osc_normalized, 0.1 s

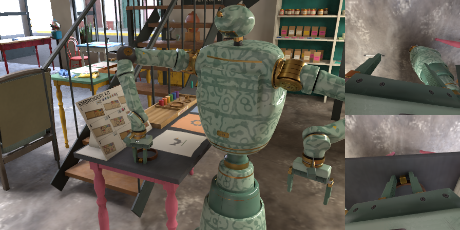R 389 -285 854, 0 0 -100, 38 -92 0, 34. L 259 402 891, 0 0 -100, 0 -100 0, 110. Base. Camera 1239 604 1520, -73 -59 -35, -63 78 -2

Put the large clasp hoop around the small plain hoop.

[0.002, 0.001, -0.003, 0.000, 0.000, 0.000, 0.51, 0.000, 0.000, 0.000, 0.000, 0.000, 0.000, -1.00, 0.000, 0.000, 0.000]
